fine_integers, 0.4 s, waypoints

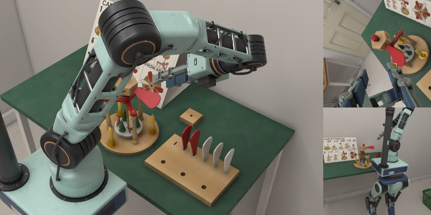R 351 -24 339, -14 78 -60, 76 -31 -58, 40. Base. Camera -363 -606 1061, 57 48 -67, 64 -77 0
35122,-2371,33918,-19960,-10129,-3226,3999,0,0,0

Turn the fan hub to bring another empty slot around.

32594,3245,38541,-21639,-12631,-2369,4000,-12,21,0
